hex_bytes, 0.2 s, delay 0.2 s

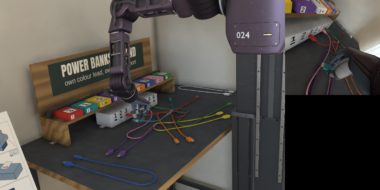R -51 432 1123, 0 100 0, 61 0 79, 9, tips 12 29 104, 21 51 106, 5 50 105, -9 36 47, -18 35 42. Base. Camera 1322, -2 29 96, 100 9 0

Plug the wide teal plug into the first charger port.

9027F681C7DA7F68CEFFF800800800800800800800800800800800800800800800800800800
